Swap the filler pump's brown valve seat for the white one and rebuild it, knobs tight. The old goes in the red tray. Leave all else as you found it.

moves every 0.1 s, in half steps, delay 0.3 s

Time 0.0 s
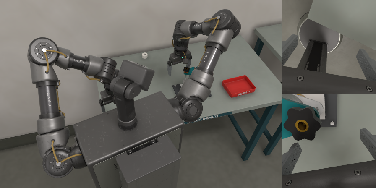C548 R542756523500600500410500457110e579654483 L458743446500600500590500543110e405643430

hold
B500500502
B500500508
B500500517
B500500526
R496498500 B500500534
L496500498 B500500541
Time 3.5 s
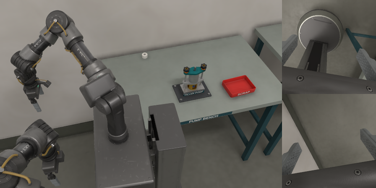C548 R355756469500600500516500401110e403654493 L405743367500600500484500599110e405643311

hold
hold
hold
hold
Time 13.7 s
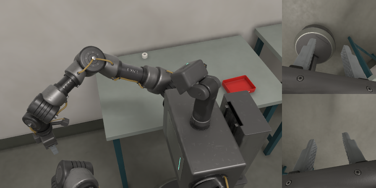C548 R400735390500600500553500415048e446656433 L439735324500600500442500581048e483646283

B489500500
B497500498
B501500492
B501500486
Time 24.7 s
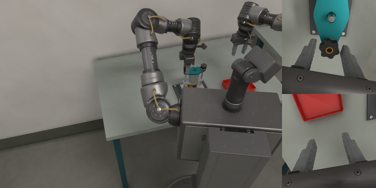C548 R623735533500600500403500475048e651656477 L550745513500600500485500401046e496654491

L500500500500622500500e508482489
L500500500500624500500
L500498500500622500500
L499500497500622500500e508482489
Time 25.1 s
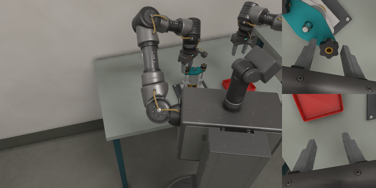C548 R623735533500600500403500475048e651656477 L550745513500600500416500445046e498650489

L500500500501620498500
L500500500500624500500e499498497
L500500500500622500500
L500500500500620500500
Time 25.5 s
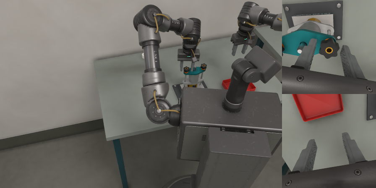C548 R623735533500600500403500475048e651656477 L550745513500600500401500516046e499648488

L500500500500620500500e497500501
L501498498500622500500
L500498500500622500500e497500501
L498500499500624500500e497502501
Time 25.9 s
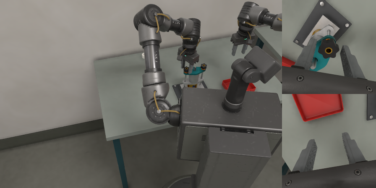C548 R623735533500600500403500475048e651656477 L550745513500600500456500590046e500647487

L500500500500624500500
L500500500500620500500e500500500
L500500500500620500500e499502502
L501500498500614500500
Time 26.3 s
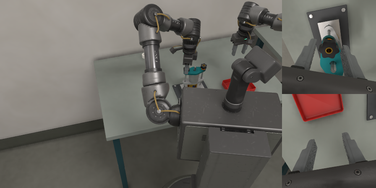C548 R623735533500600500403500475048e651656477 L550745513500600500529500596046e499647487

L500500500500576500500
L500498500500532500477
hold
L500500500500500500500
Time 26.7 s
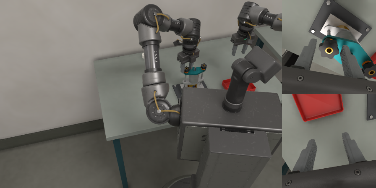C548 R623735533500600500403500475048e651656477 L550745513500600500590500545046e499647487

hold
L500500500500492500500
L500500500500452500500
L500500500500410500500
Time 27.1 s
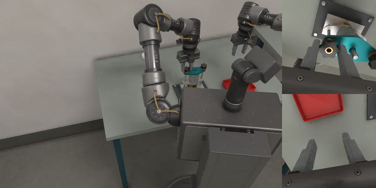C548 R623735533500600500403500475048e651656477 L550745513500600500595500531034e500647487

L500500500500386500500
L500500500500378500500
L500500500500376500500e493514510
L500500500500378500500
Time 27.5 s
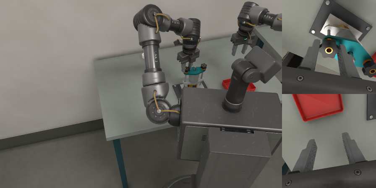C548 R623735533500600500403500475048e651656477 L550745513500600500582500558034e499648487

L500500500500378500500
L500500500500378500500
L500500500500378500500e493514508
L500500500500378500500
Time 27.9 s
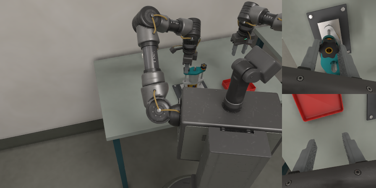C548 R623735533500600500403500475048e651656477 L550745513500600500511500599034e497651490

L500500500500378500500
L500500500500378500500e492514507
L500500500500378500500
L500500500500376500500
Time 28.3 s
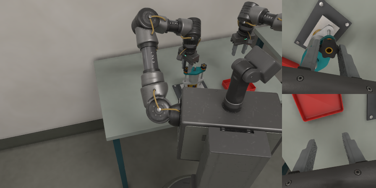C548 R623735533500600500403500475048e651656477 L550745513500600500425500566034e495656492

L500500500500380500500e498498499
L500500500500378500500
L500500500500378500500e498498499
L500500500500376500500e498498499
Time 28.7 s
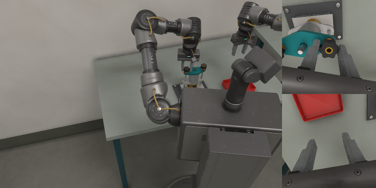C548 R623735533500600500403500475048e651656477 L550745513500600500401500488034e495658493

L500500500502378501500e502492496
L500500500502380501500
L500500500500378500500e496506503
L500500500500378500500e500494496
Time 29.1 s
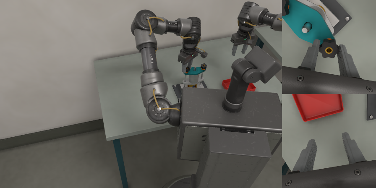C548 R623735533500600500403500475048e651656477 L551745513500600500435500424034e495657493

L500500500500376500500
L500500500500378500500e496504503
L500500500500378500500
L500500500500384500500e502492496
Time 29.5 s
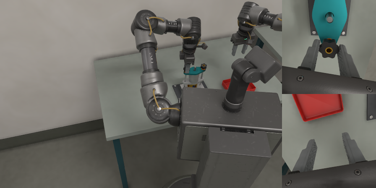C548 R623735533500600500403500475048e651656477 L551745513500600500524500403034e495657493

L500500500500426500500
L500500500500468500500
hold
hold
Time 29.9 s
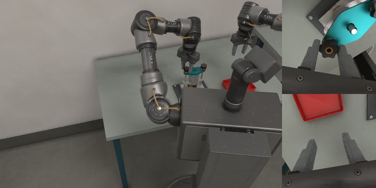C548 R623735533500600500403500475048e651656477 L551744513500600500582500443034e494658493

hold
L500500500500500500512
hold
hold
hold
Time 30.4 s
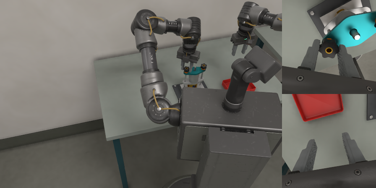C548 R623735533500600500403500475048e651656477 L551744513500600500589500455034e495657493

L498500499500526500500
L498500499500570500500
L500500500500606500500e506482489
L500500500500622500500
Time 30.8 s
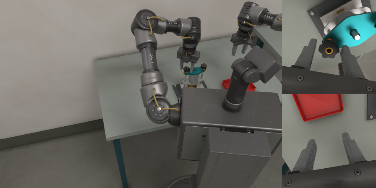C548 R623735533500600500403500475048e651656477 L551745513500600500589500454046e495657493

L501498498500622500500
L501498498500622500500e507482490
L500500500500622500500
L500500500500622500500
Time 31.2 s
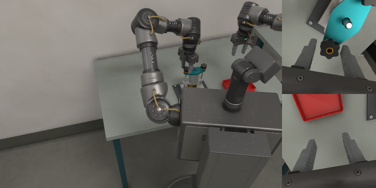C548 R623735533500600500403500475048e651656477 L550745513500600500547500412046e496654491

L500500500500622500500e508482489
L500498500500622500500
L500498500500620500500
L501500498500622500500e508482489
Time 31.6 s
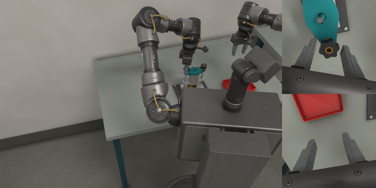C548 R623735533500600500403500475048e651656477 L550745513500600500465499406046e497651490

L500500500501624498500
L500500500500624500500e500494496
L498500499500620500500
L500500500500620500500
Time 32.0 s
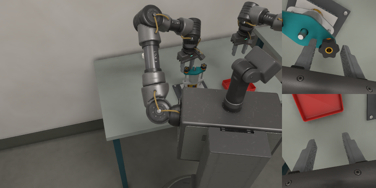C548 R623735533500600500403500475048e651656477 L550745513500600500403500475046e500647487

L500500500500622500500e496502503
L501498498500622500500
L500500500500620500500
L500500500500624500500e499502502
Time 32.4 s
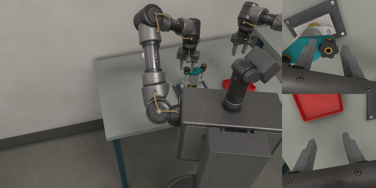C548 R623735533500600500403500475048e651656477 L550745513500600500417500555046e500647487

L500500500500624500500
L500500500500624500500
L498500499500622500500e500502500
L501498498500622500500
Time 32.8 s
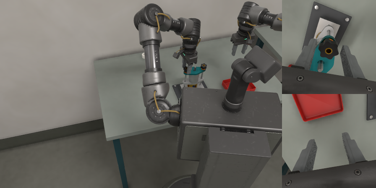C548 R623735533500600500403500475048e651656477 L551745513500600500486500599046e499647487

L500498500500622500500
L500500500500622500500
L500500500500596500500
L500500500500552500500
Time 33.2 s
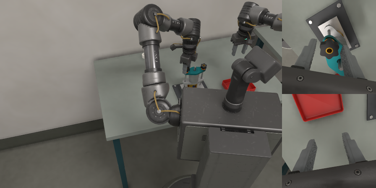C548 R623735533500600500403500475048e651656477 L550745513500600500565500576046e500646486

L500500500500516500477
L500500500
hold
hold
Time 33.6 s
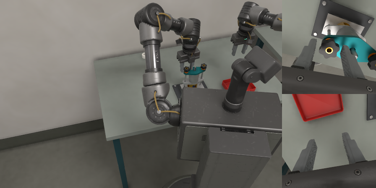C548 R623735533500600500403500475048e651656477 L550745513500600500595500532046e501645485

L500500500500474500500
L500500500500430500500
L500500500500394500500e493510508
L500500500500380500500
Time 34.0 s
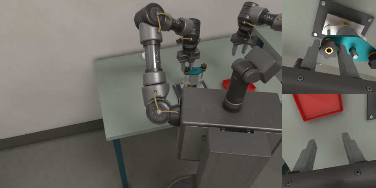C548 R623735533500600500403500475048e651656477 L551745513500600500595500531034e501645485

L500500500500376500500
L500498500500376500500
L500498500500380500500
L500498500500378500500e491514509
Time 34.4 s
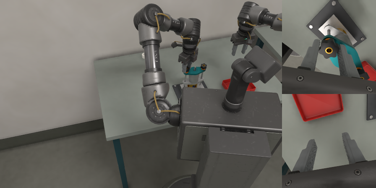C548 R623735533500600500403500475048e651656477 L551745513500600500551500586034e499648488

L500498500500378500500
L500498500500376500500
L500498500500378500500e492512507
L500498500500378500500
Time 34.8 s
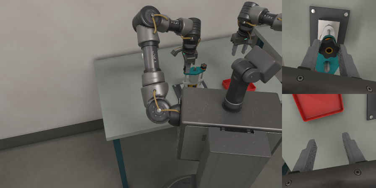C548 R623735533500600500403500475048e651656477 L550744513500600500469500595034e497651490

L500498500500378500500
L500498500501378498500
L500498500501380498500e492512507
L500498500500378500500
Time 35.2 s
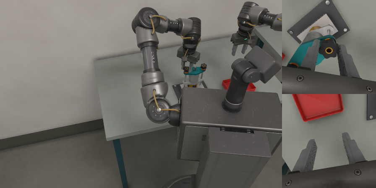C548 R623735533500600500403500475048e651656477 L550744513500600500408500540034e496655492

L500498500500378500500e495508504
L500498500500376500500e499496497
L500498500500378500500
L500498500500378500500e497504501
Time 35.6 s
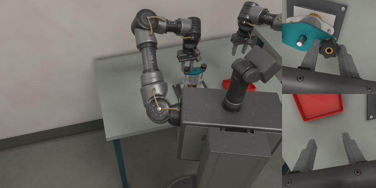C548 R623735533500600500403500475048e651656477 L550744513500600500409500458034e495657493

L500498500500378500500e499496497
L500498500500376500500e503492495
L500498500502378501500
L500498500500378500500e499502502
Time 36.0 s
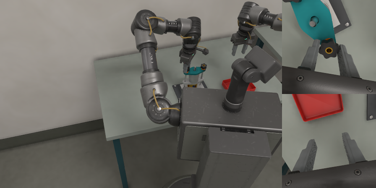C548 R623735533500600500403500475048e651656477 L550744513500600500471500404034e495657493

L500498500500378500500e501494498
L500498500502376501500
L500498500500402500500e497504501
L500498500500448500500
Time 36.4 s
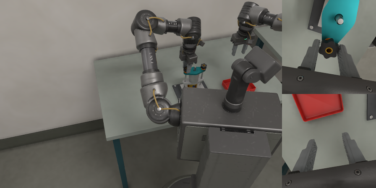C548 R623735533500600500403500475048e651656477 L550744513500600500543500410034e494657493

hold
L500498500500498500500
hold
hold
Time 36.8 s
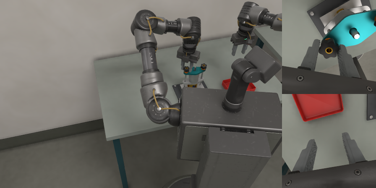C548 R623735533500600500403500475048e651656477 L550744513500600500589500455034e494657493

L500498500500500500512
hold
hold
hold
L498500499500508500500
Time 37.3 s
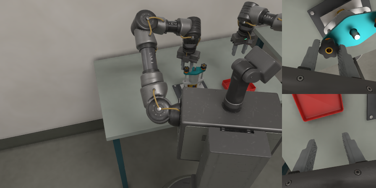C548 R623735533500600500403500475048e651656477 L551744513500600500589500455042e494657493

L498502499500548500500
L500500500500590500500
L501500498500616500500e507482490
L500500500500620500500
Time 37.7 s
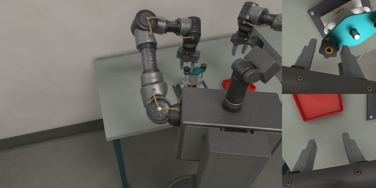C548 R623735533500600500403500475048e651656477 L550744513500600500587500451046e494657493

L501500498500622500500
L500500500500622500500e507482490
L500500500500622500500
L500498500500620500500
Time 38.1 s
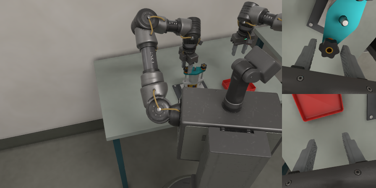C548 R623735533500600500403500475048e651656477 L550744513500600500528500404046e496654491

L501498498500622500500e506482489
L500500500500622500500
L500500500500624500500
L500500500500624500500e509482487
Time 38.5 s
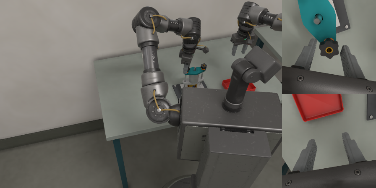C548 R623735533500600500403500475048e651656477 L550744513500600500446500416046e497651489

L500500500500622500500
L498498499500622500500
L501500498500622500500e498498499
L500500500500622500500
